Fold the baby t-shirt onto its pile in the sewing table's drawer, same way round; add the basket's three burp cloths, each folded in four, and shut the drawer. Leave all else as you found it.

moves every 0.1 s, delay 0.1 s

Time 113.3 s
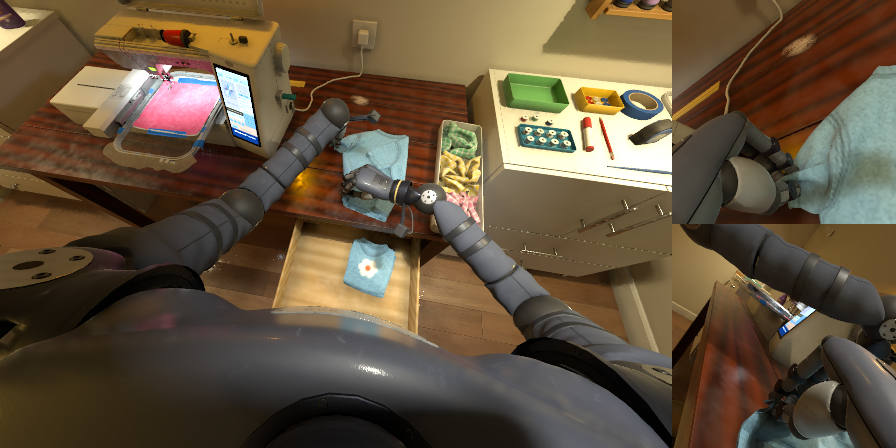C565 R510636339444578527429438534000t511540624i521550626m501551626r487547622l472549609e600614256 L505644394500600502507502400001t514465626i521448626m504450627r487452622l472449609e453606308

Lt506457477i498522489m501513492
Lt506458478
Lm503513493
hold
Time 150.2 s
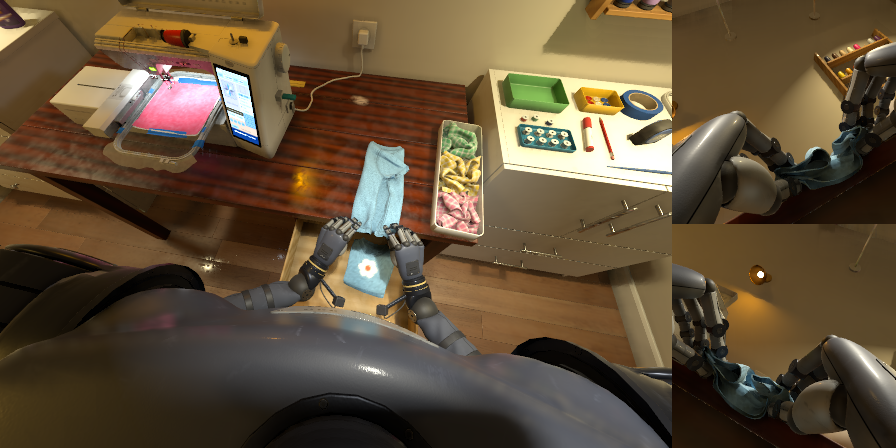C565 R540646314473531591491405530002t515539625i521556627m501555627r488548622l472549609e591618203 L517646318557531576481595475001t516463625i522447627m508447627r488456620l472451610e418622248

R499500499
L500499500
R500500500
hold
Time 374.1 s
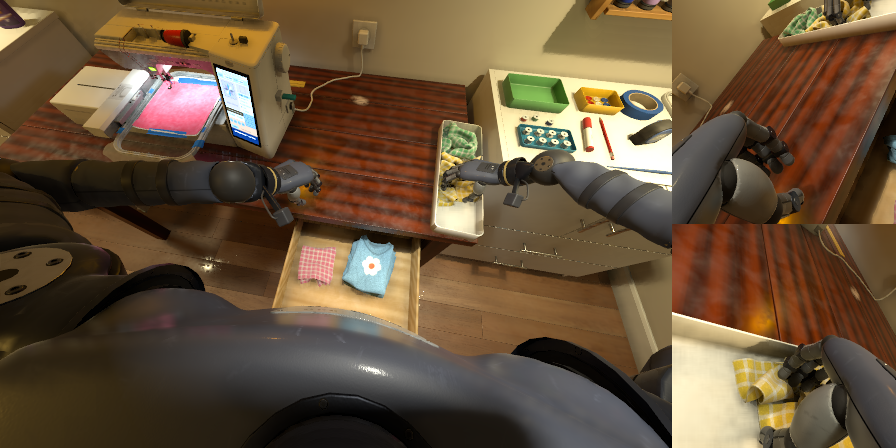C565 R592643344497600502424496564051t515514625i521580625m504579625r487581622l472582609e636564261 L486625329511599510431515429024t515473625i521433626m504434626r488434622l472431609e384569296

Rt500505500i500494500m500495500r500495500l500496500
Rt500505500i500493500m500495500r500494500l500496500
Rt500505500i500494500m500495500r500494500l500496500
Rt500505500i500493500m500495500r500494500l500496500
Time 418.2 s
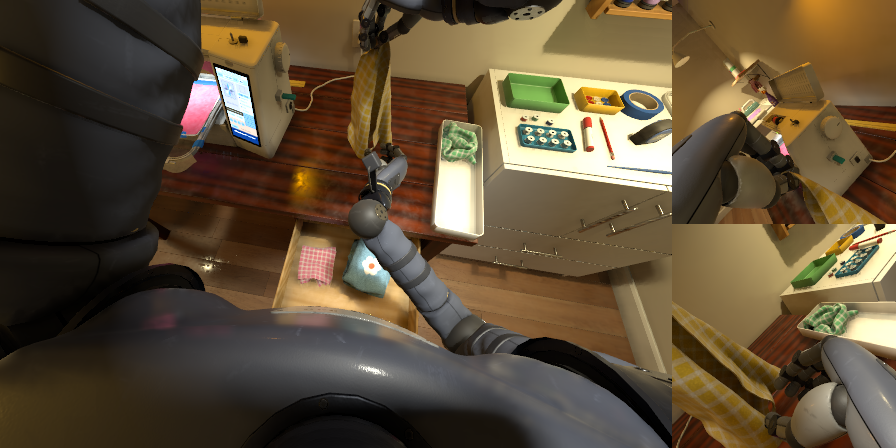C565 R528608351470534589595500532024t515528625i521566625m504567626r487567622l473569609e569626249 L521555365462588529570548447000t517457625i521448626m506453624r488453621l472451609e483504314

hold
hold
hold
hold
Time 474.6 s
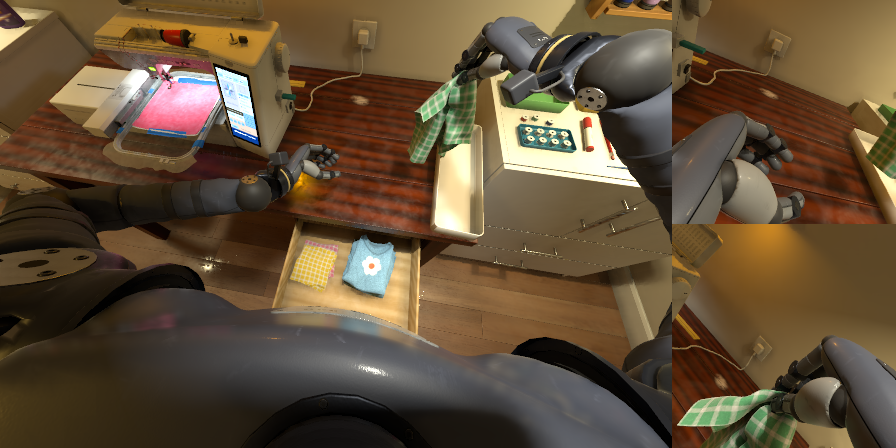C565 R559566357482586548471449581000t514544625i521554626m501550626r487547622l472549610e631571267 L503616346588545515515504401032t514476624i521429625m504430625r487429621l473428610e389584292

R471498495501496501500 L504498501499495493500e506515492
R479499496500497500500 L503498501499496495500e505514492
R486500497500498500500 L502499500500497497500
R493499498
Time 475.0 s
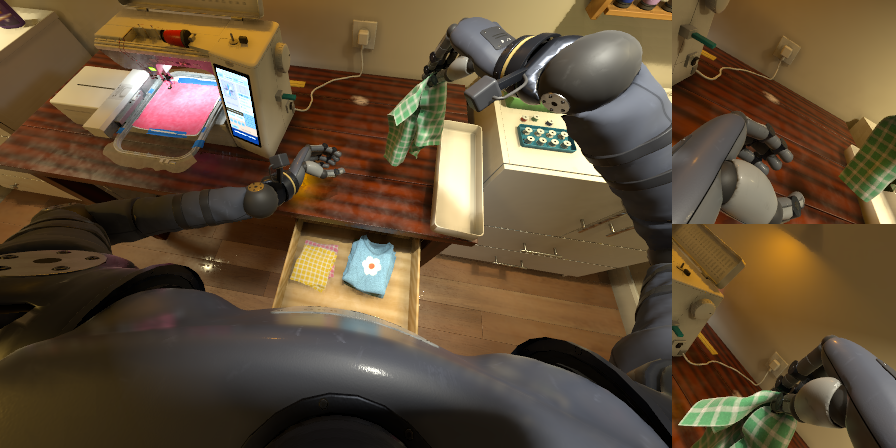C565 R546565355479585548466448578000t514544625i521554626m501550626r487547622l472549610e626573274 L505614347591535521523500403032t514476624i521429625m504430625r487429621l473428610e391591289

L501499500500500499500
R500500500
hold
hold
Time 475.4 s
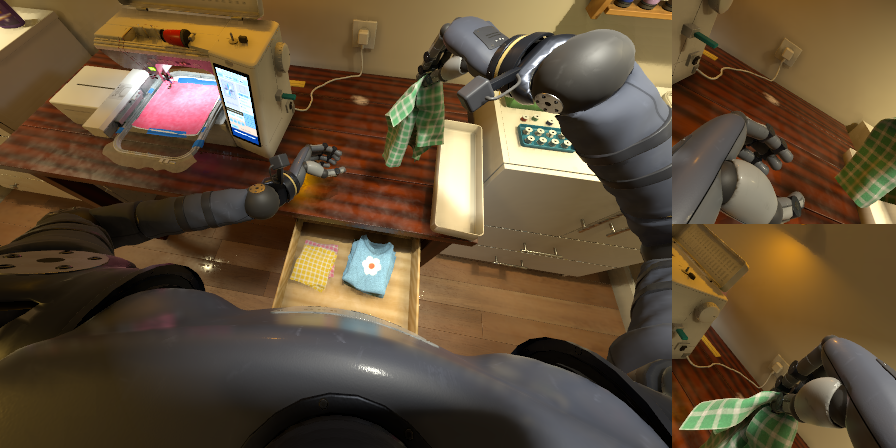C565 R544565354479585548465448578000t514544625i521554626m501550626r487547622l472549610e625573275 L505614347591534523524500403032t514476624i521429625m504430625r487429621l473428610e392592288

hold
hold
hold
hold
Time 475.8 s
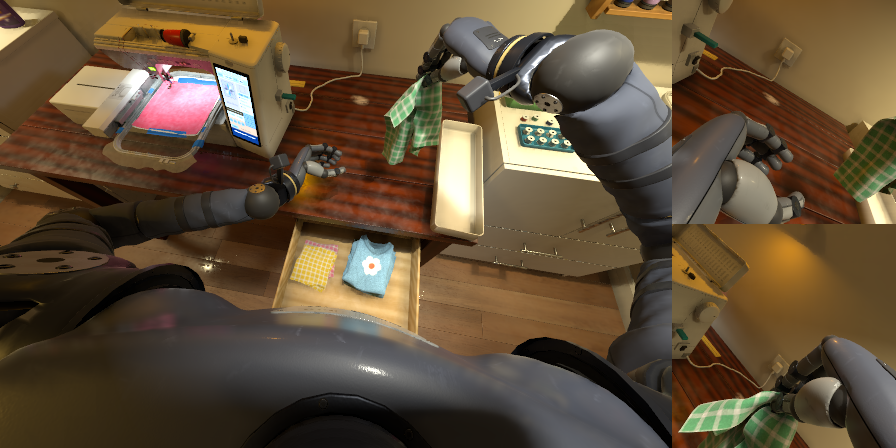C565 R544565354479585548465448578000t514544625i521554626m501550626r487547622l472549610e625573275 L505614347591534523524500403032t514476624i521429625m504430625r487429621l473428610e392592288

hold
hold
hold
hold
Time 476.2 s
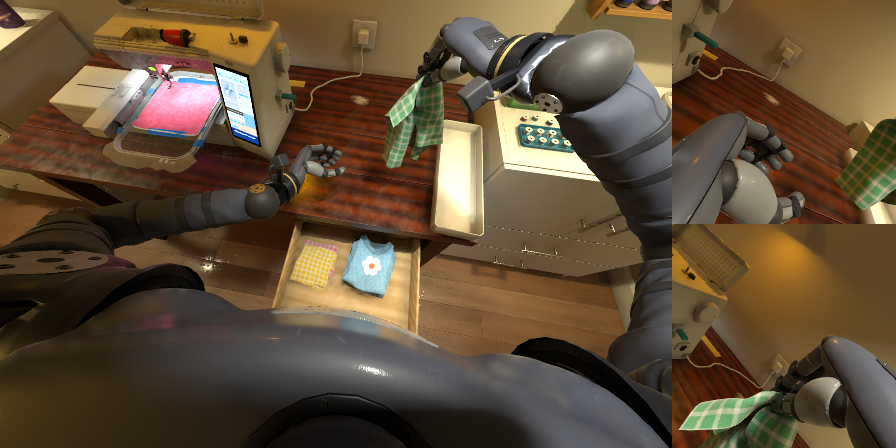C565 R544565354479585548465448578000t514544625i521554626m501550626r487547622l472549610e625573275 L505614347591534522524500403032t514476624i521429625m504430625r487429621l473428610e392592288

hold
hold
hold
hold
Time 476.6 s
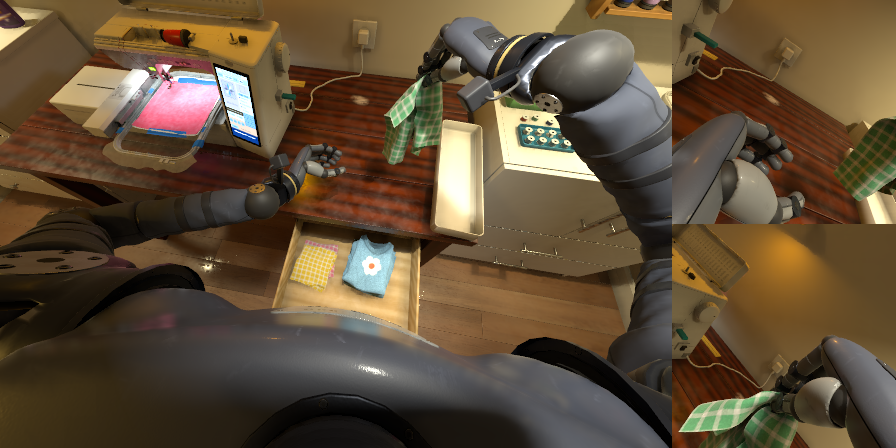C565 R544565354479585548465448578000t514544625i521554626m501550626r487547622l472549610e625573275 L505614347591534522524500403032t514476624i521429625m504430625r487429621l473428610e392592288

hold
hold
hold
hold
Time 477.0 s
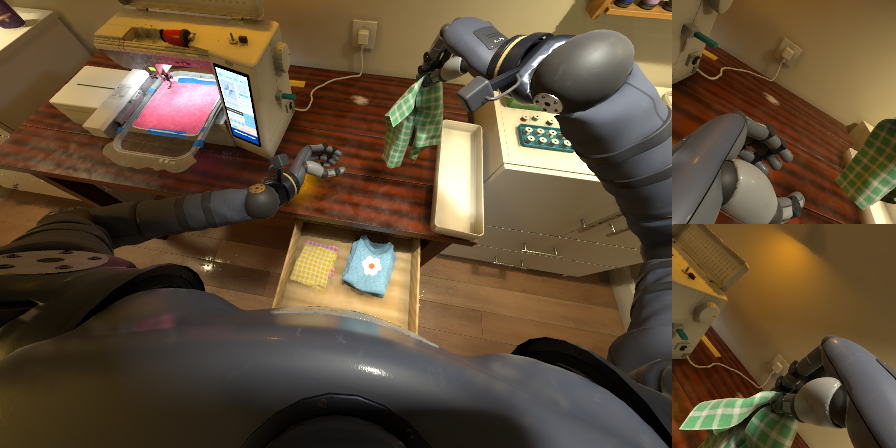C565 R544565354479585548465448578000t514544625i521554626m501550626r487547622l472549610e625573275 L505614347591534523524500403032t514476624i521429625m504430625r487429621l473428610e392592288

hold
hold
hold
hold
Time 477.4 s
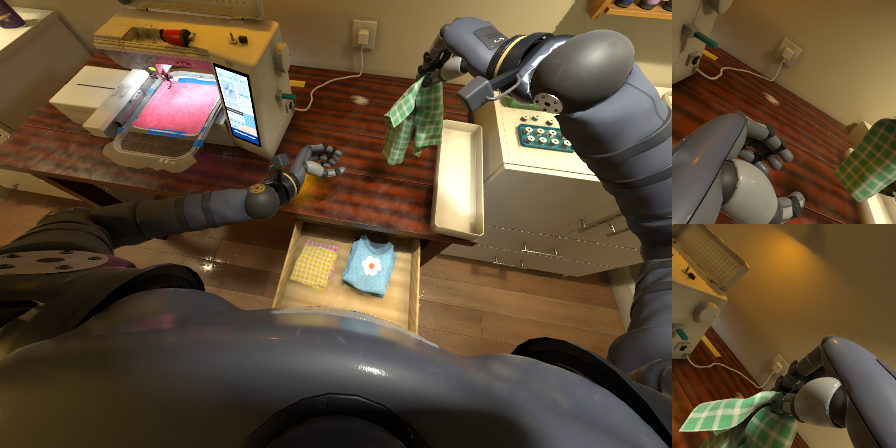C565 R544565354479585548465448578000t514544625i521554626m501550626r487547622l472549610e625573275 L505614347591534523524500403032t514476624i521429625m504430625r487429621l473428610e392592288

hold
hold
hold
hold
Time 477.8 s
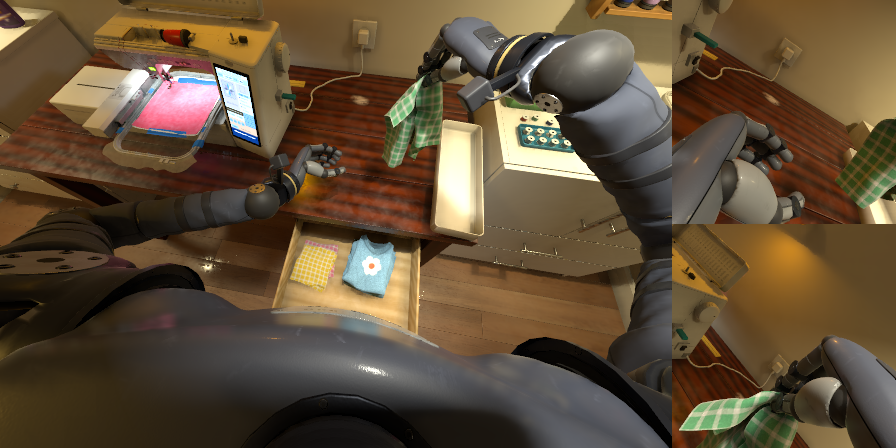C565 R544565354479585548465448578000t514544625i521554626m501550626r487547622l472549610e625573275 L505614347591534522524500403032t514476624i521429625m504430625r487429621l473428610e392592288

hold
hold
hold
hold
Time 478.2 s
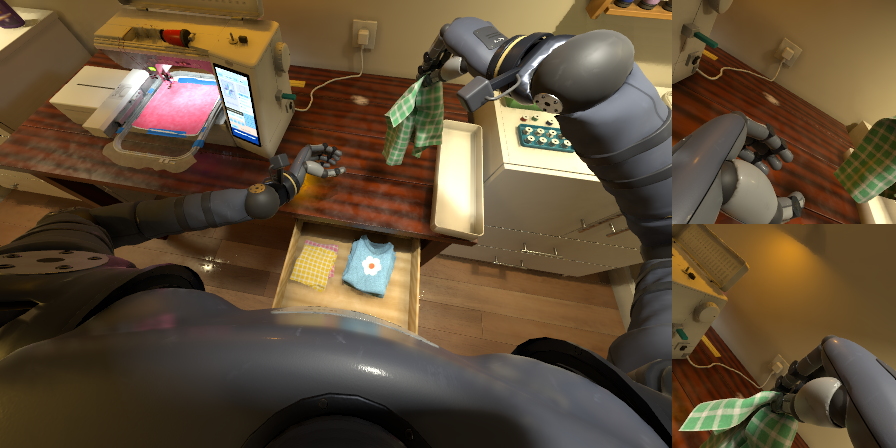C565 R544565354479585548465448578000t514544625i521554626m501550626r487547622l472549610e625573275 L505614347591534522524500403032t514476624i521429625m504430625r487429621l473428610e392592288

hold
hold
hold
hold
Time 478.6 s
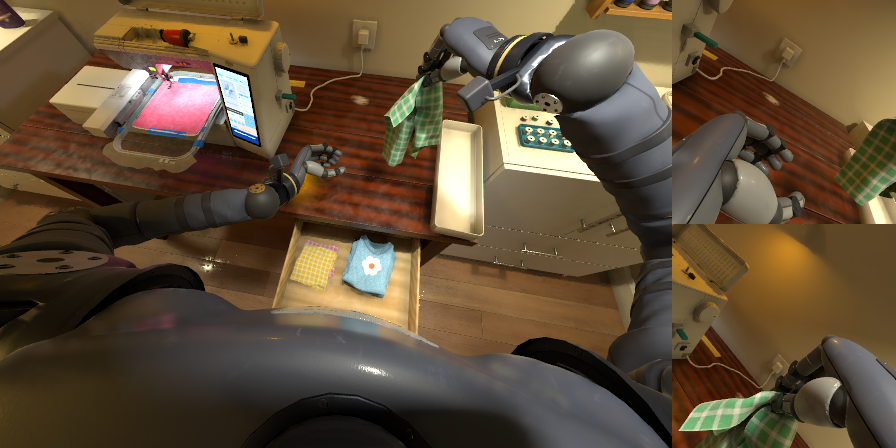C565 R544565354479585548465448578000t514544625i521554626m501550626r487547622l472549610e625573275 L505614347591534522524500403032t514476624i521429625m504430625r487429621l473428610e392592288

hold
hold
hold
hold
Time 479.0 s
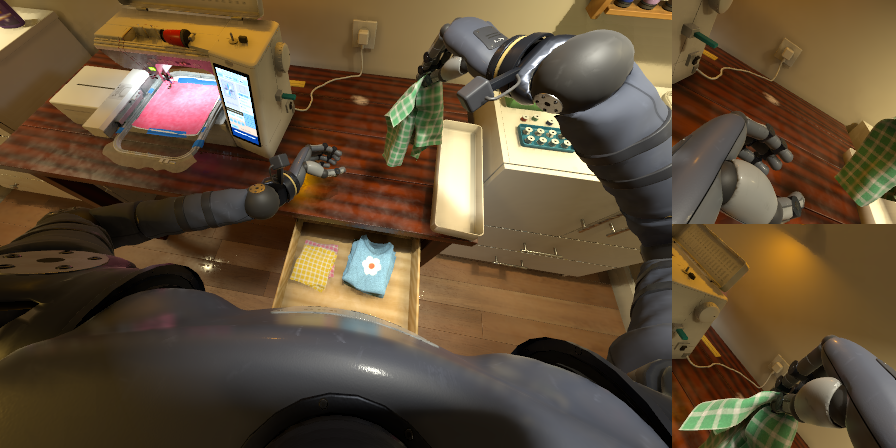C565 R544565354479585548465448578000t514544625i521554626m501550626r487547622l472549610e625573275 L505614347591534522524500403032t514476624i521429625m504430625r487429621l473428610e392592288

hold
hold
hold
hold
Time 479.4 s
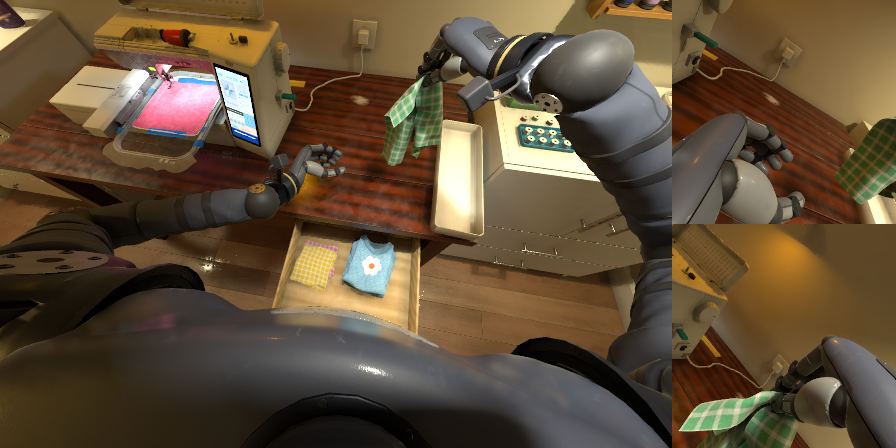C565 R544565354479585548465448578000t514544625i521554626m501550626r487547622l472549610e625573275 L505614347591534522524500403032t514476624i521429625m504430625r487429621l473428610e392592288

hold
hold
hold
hold
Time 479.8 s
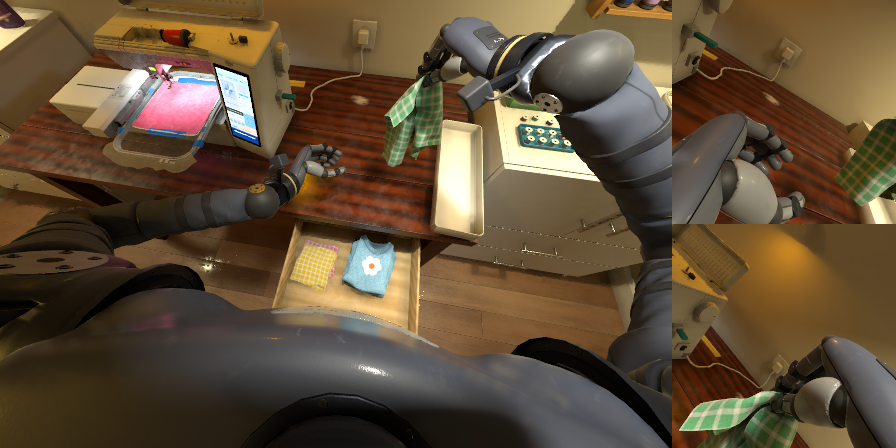C565 R544565354479585548465448578000t514544625i521554626m501550626r487547622l472549610e625573275 L505614347591534522524500403032t514476624i521429625m504430625r487429621l473428610e392592288

hold
hold
hold
hold
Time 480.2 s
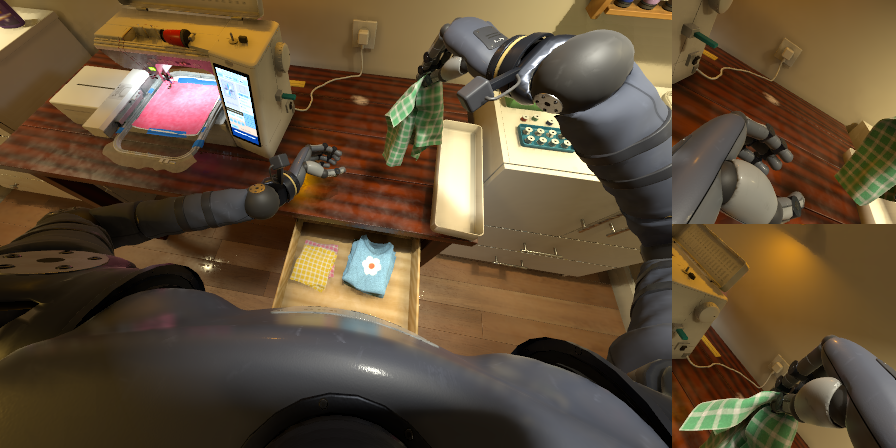C565 R544565354479585548465448578000t514544625i521554626m501550626r487547622l472549610e625573275 L505614347591534522524500403032t514476624i521429625m504430625r487429621l473428610e392592288

hold
hold
hold
hold
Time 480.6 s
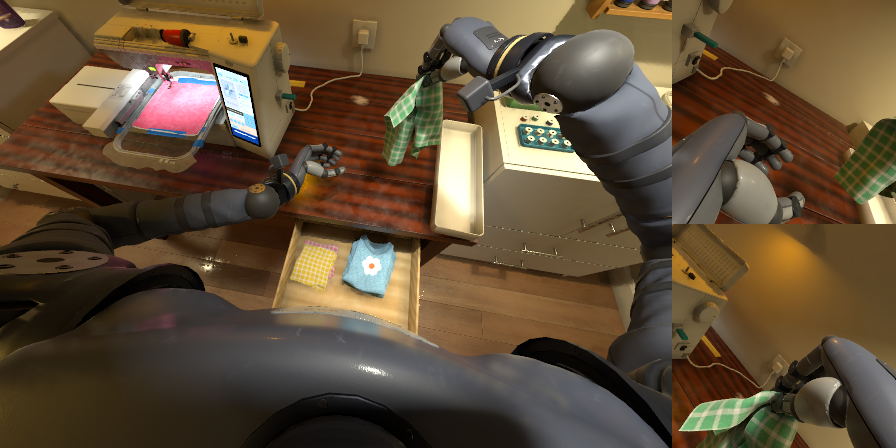C565 R544565354479585548465448578000t514544625i521554626m501550626r487547622l472549610e625573275 L505614347591534522524500403032t514476624i521429625m504430625r487429621l473428610e392592288

hold
R500500500500498500500 L501500500e501503497
R500500500500496500500 L502500500500501500500e502505496
R501500501500495500500 L503500501e502505497
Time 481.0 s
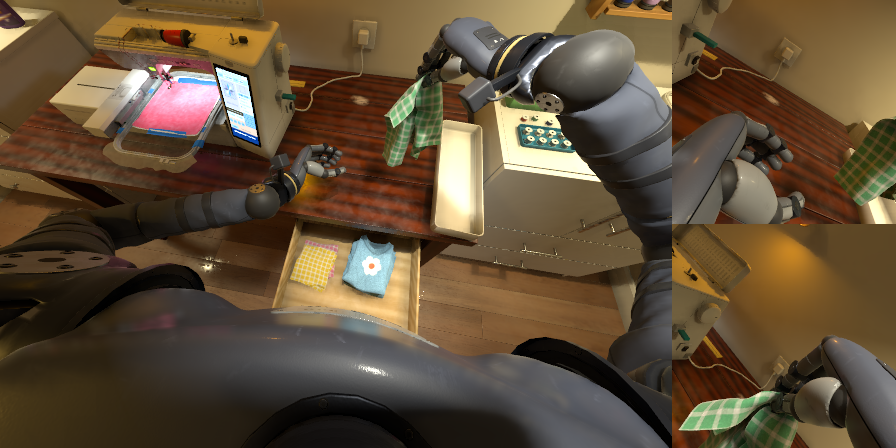C565 R544565354478585547464448577000t514544625i521554626m501550626r487547622l472549610e625573275 L505614347591534522524500403032t514476624i521429625m504430625r487429621l473428610e392592288

R501500501500494500500 L503499502500501500500e502504499
R501500501500492500500 L505499501500502499500e502503501
R501500501500490500500 L506499501500503499500e503501503
R501499501500490500500 L506498502500503500500
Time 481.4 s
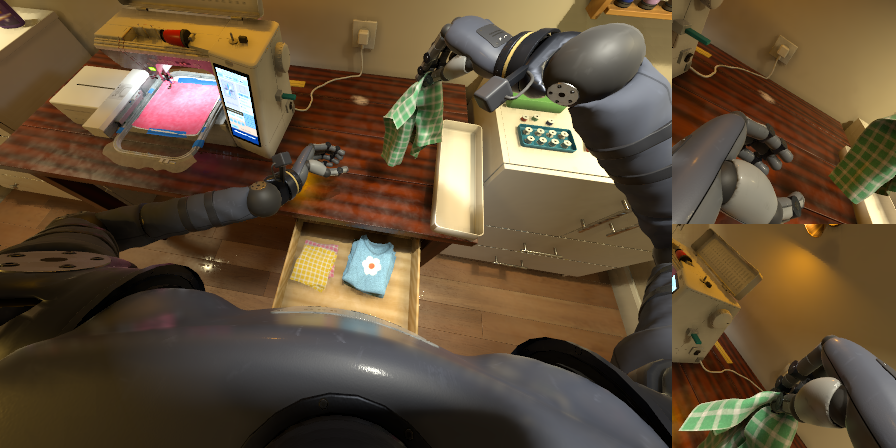C565 R544565355473585545455448573000t514544625i521554626m501550627r487547622l472549610e627572273 L507614348592533520521500402032t514476624i521429625m504430625r487429621l473428610e393594287

R501500502500490500500 L506498502500503500500
R501500502500489500500 L505499502500502499500
R501500502500489501500 L505499502500502499500
R501499501500490501500 L506499501500503499500
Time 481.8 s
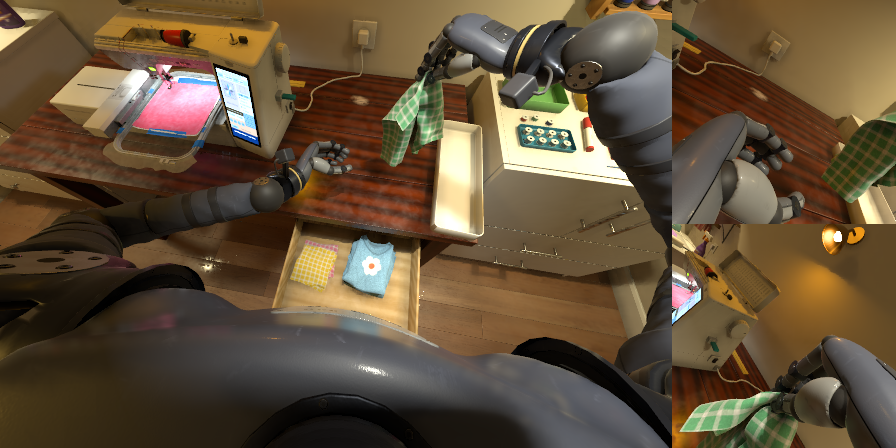C565 R544565355466585540444448564000t514544625i521554626m501551627r487547622l472549610e628570272 L510613348593532516517500401032t514476624i521429625m504430625r487429621l473428610e394594289

R501499501500490500500 L506499501500503500500
R500500502500490500500 L506499502500502500500
R500500502500490500500 L506499502500502499500
R501500501500489500500 L506499502500503499500
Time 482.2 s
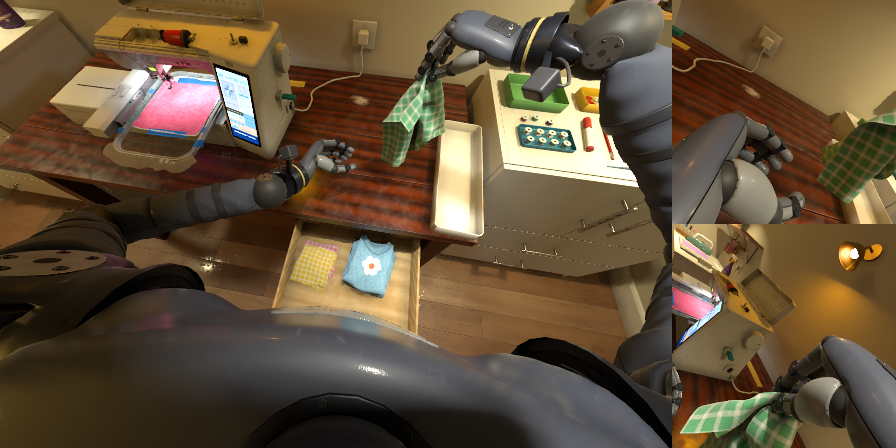C565 R544565356460585534435448555000t514544625i521554626m501551627r487547622l472549610e628569273 L513613349594532512513499401032t514476624i521429625m504430625r487429621l473428610e396594291

R501500501500489500500 L505498502501503499500
R501500502500490500500 L505499502501502500500
R500500502500490500500 L506499502500502500500
R500500502500490500500 L506499501500503499500
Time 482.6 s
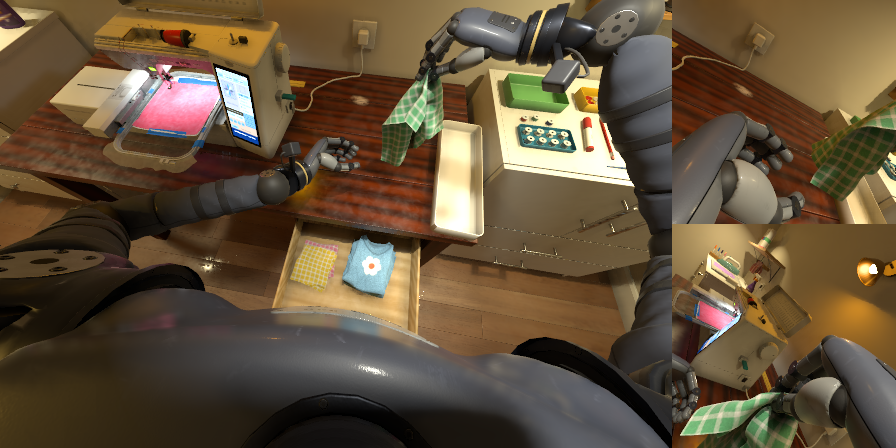C565 R544565356455585527427448544000t514544625i521554626m501551627r487547622l472549610e626571276 L515612350595531509509500400032t514476624i521429625m504430625r487429621l473428610e397594293

R501500502500490500500 L506499501500503499500
R501500501500491500500 L505499502
R500500501500493500500 L504499502500502500500
R500500501500495500500 L502499501
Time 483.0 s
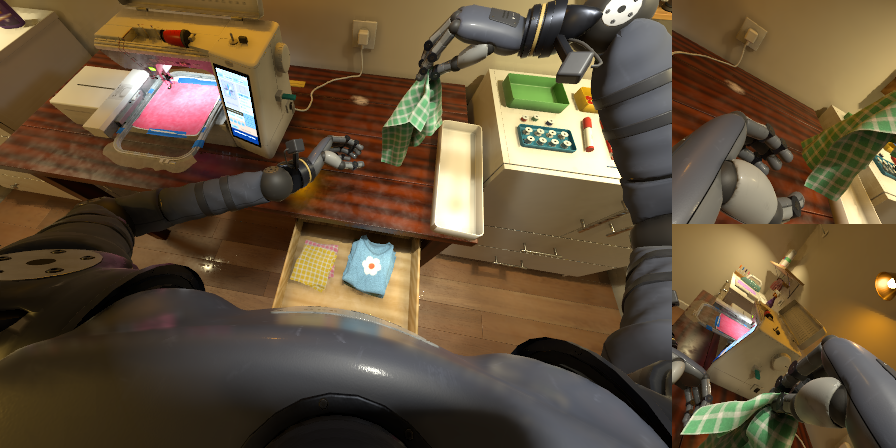C565 R545565357452585520421448533000t514544625i521554626m501551627r487547622l472549610e622572280 L518612350595530505506500400032t514476624i521429625m504430625r487429621l473428610e399594295

R500500500500496500500 L501499500500501500500
L501500500
hold
hold
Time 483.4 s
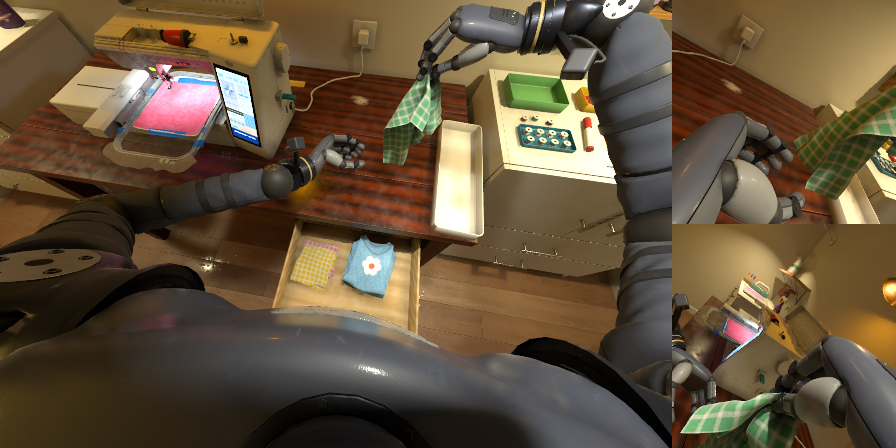C565 R545565357451585518420447529000t513544625i521554626m501551627r487547622l472549610e621572281 L518612351595530504504500400032t514476624i521429625m504430625r487429621l473428610e399594296

hold
hold
hold
hold
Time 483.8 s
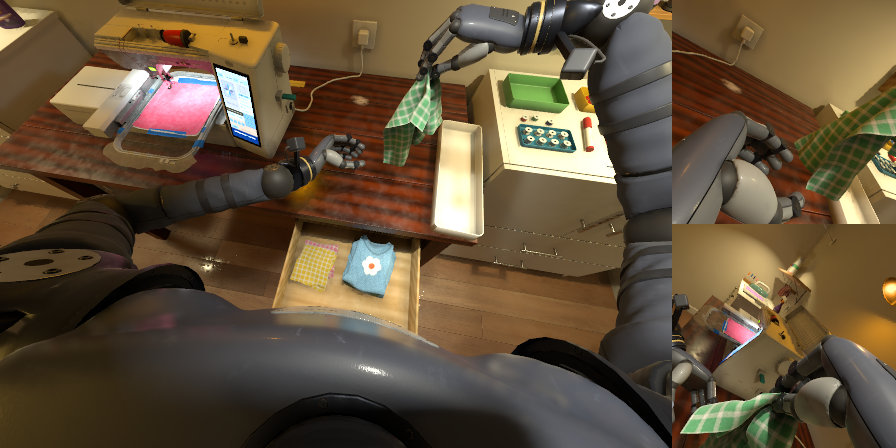C565 R544565357451585518420447529000t513544625i521554626m501551627r487547622l472549610e621572281 L518612351595530504504500400032t514476624i521429625m504430625r487429621l473428610e399594296

hold
hold
hold
hold
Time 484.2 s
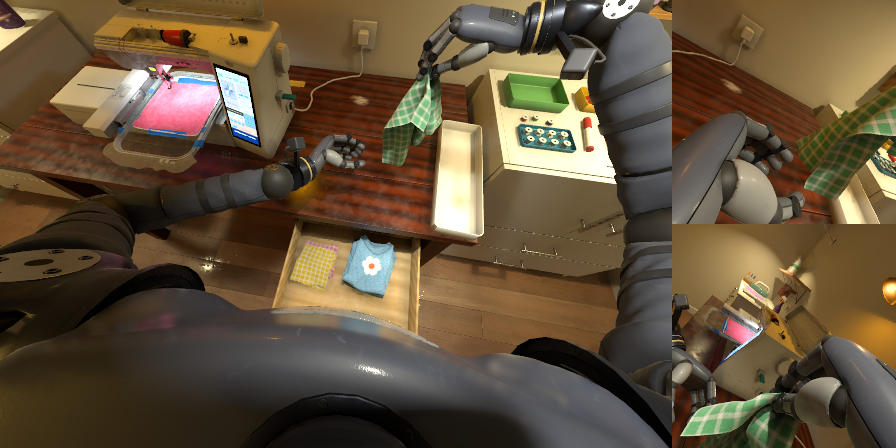C565 R544565357451585518420447529000t513544625i521554626m501551627r487547622l472549610e621572281 L518612351595530504504500400032t514476624i521429625m504430625r487429621l473428610e399594296

hold
hold
hold
hold
hold
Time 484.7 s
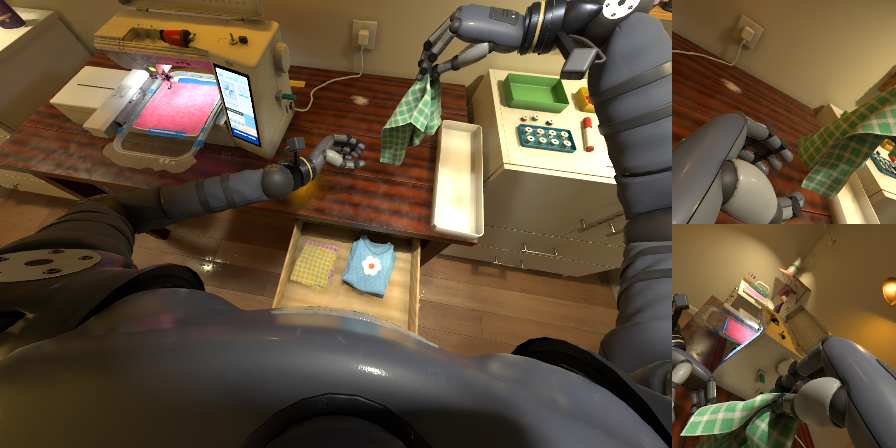C565 R545565357451585518420447529000t513544625i521554626m501551627r487547622l472549610e621572281 L518612351595530504504500400032t514476624i521429625m504430625r487429621l473428610e399594296

R500499500
hold
hold
hold
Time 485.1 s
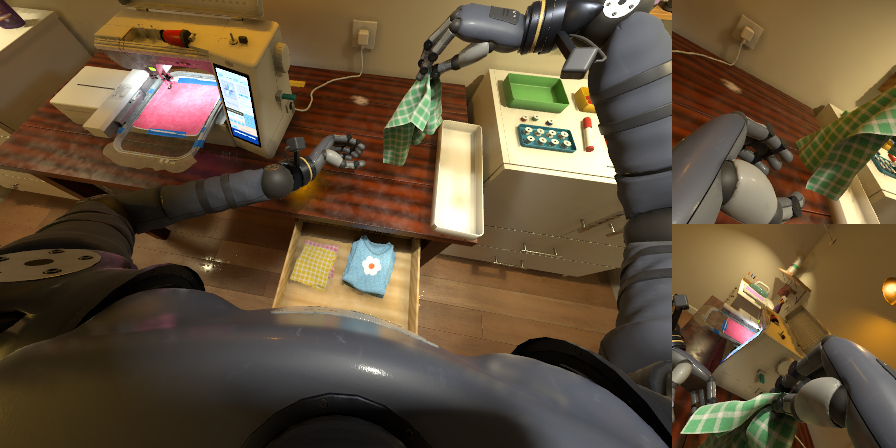C565 R545565357451585518420447529000t513544625i521554626m501551627r487547622l472549610e621572281 L518612351595530504504500400032t514476624i521429625m504430625r487429621l473428610e399594296

hold
hold
hold
L503500501500501499500
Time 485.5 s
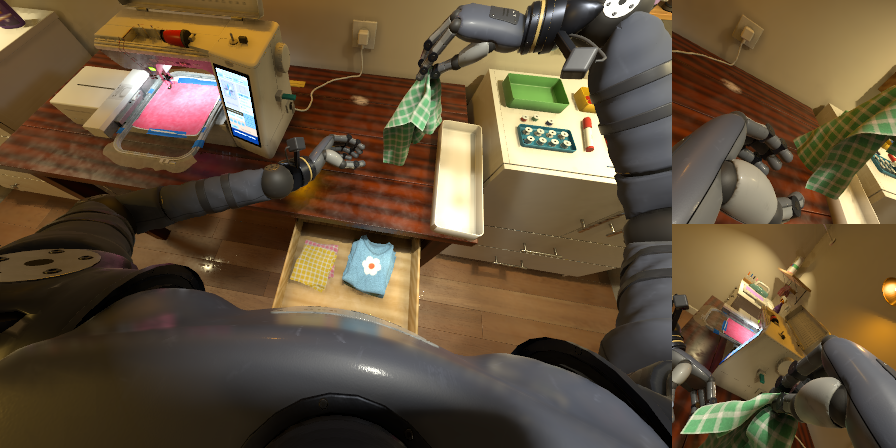C565 R545565357451585518420447529000t513544625i521554626m501551627r487547622l472549610e621572281 L518612351595530504504500400032t514476624i521429625m504430625r487429621l473428610e399594296

L506501503500502499500
L509503504500502499500
L512504505500503498500
L516504505500505497500
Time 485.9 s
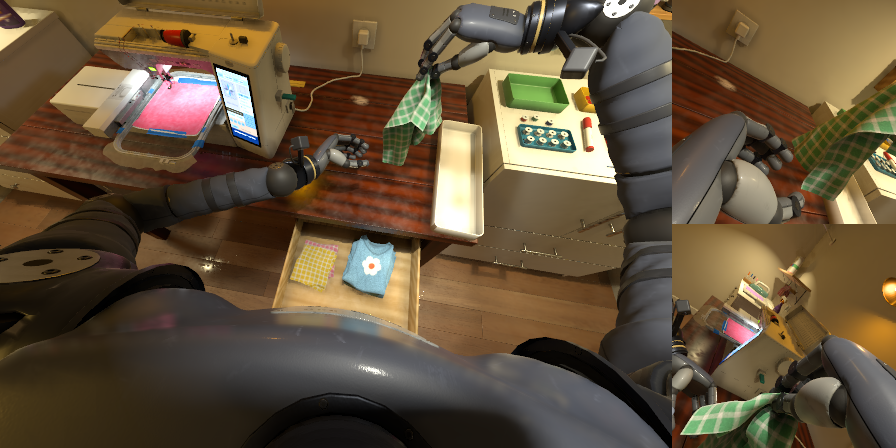C565 R545565357451585518420447529000t513544625i521554626m501551627r487547622l472549610e621572281 L522613352596528501501500400032t514476624i521429625m504430625r487429621l473428610e401595297

R500500500 L519505505500505497500
L521506503500504498500
L521506501
L518504499e514504507
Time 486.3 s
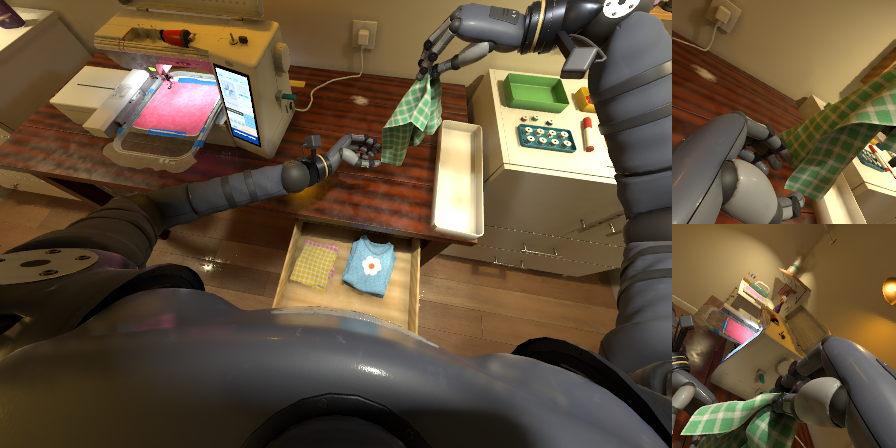C565 R545565357451585518420448529000t513544625i521554626m501551627r487547622l472549610e621572281 L530615354597525495494500400032t514476624i521429625m504430625r487429621l473428610e408598300

L514503499e511503506
L510502499
L507502499
L504501499
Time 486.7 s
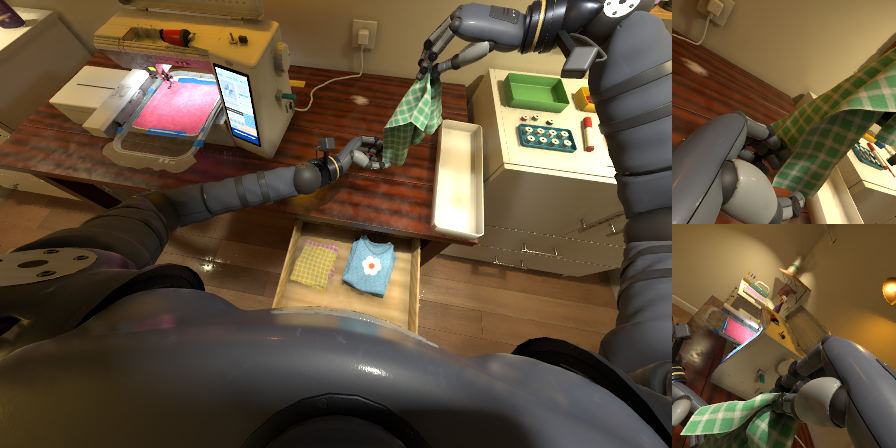C565 R545565357451585518420448529000t513544625i521554626m501551627r487547622l472549610e621572281 L536616353597525495494500400032t514476624i521429625m504430625r487429621l473428610e414600302

hold
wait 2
Lt501498500i500502500m500503500r500503500l500502500
Lt501496500i500504500m500505500r500505500l500504500
Lm500505500l500505500
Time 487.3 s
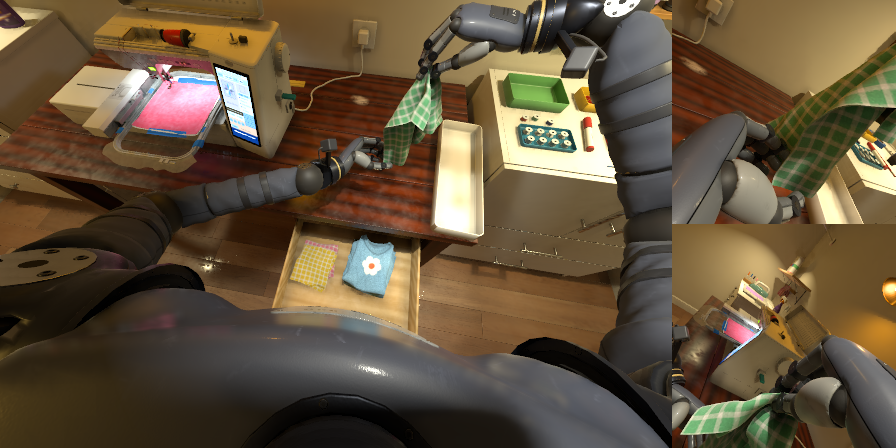C565 R545565357451585518420447529000t513544625i521554626m501551627r487547622l472549610e621572281 L537616353597525495495500400029t515475624i521430625m504431625r487431621l473429610e415601302

Lt500497501i500504501m500505500r500505500l500505500
Lt500497501i500504501m500505500r500505500l500506499
Lt500497500i500505500m500505500r500505500l500506499
Lt500495500i500507500m500505500r500505500l500506500
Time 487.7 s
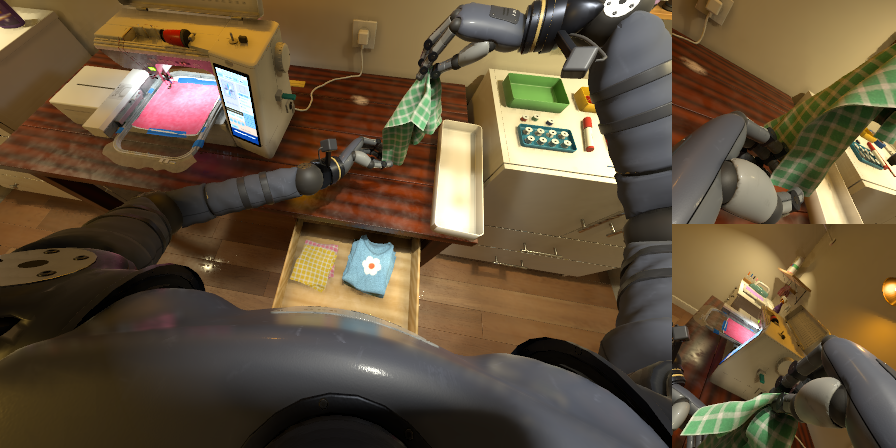C565 R545565357451585518420447529000t513544625i521554626m501551627r487547622l472549610e621572281 L537616353597525495495500400019t515471625i521436626m504438625r487437622l472436609e415601302

Lt500495500i500507500m500505500r500505500l500504500
Lt500495500i500506500m500505500r500505500l500505500
Lt500495500i500507500m500505500r500505500l500505500
Lt500495500i500507500m500505500r500505500l500505500
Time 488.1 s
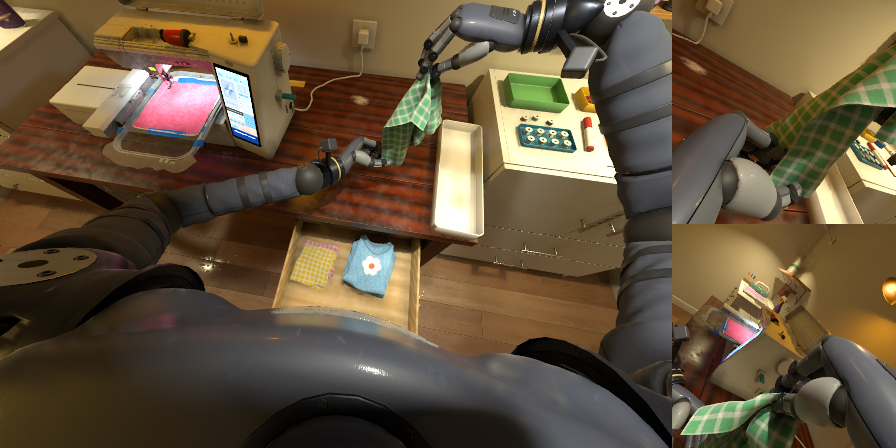C565 R545565357451585518420447529000t513544625i521554626m501551627r487547622l472549610e621572281 L537616353597525495495500400007t515465625i521444626m504444626r487443622l472442609e415601302

Lt500495500m500505500r500505500l500504500
Lt500495500i500507498m500506500r500505500l500505500
Lt500494500m500506500r500506500l501505500
Lt500492499
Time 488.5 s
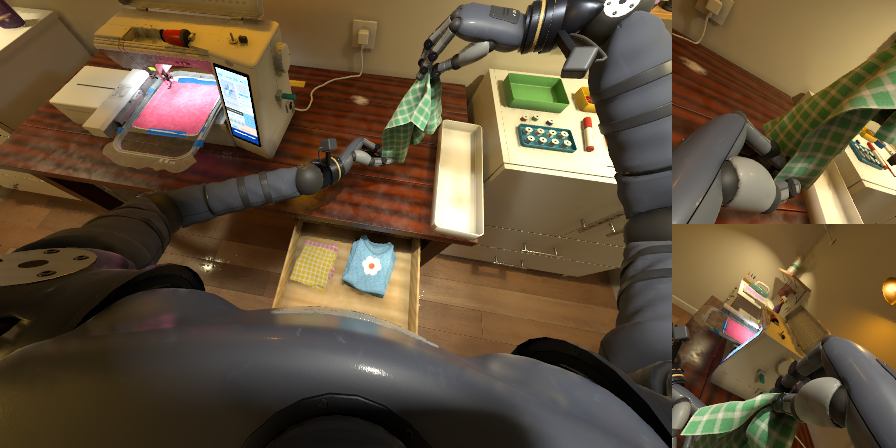C565 R545565357451585518420447529000t513544625i521554626m501551627r487547622l472549610e621572281 L537616353597525495495500400000t515462625i521449626m504451626r487450622l472448609e415601302

Lt501491497i499505498m500503498
Lt502476491i498513495m501507496
Lt504464482i497520491m502510494
Lt506460477i498523488m502512493
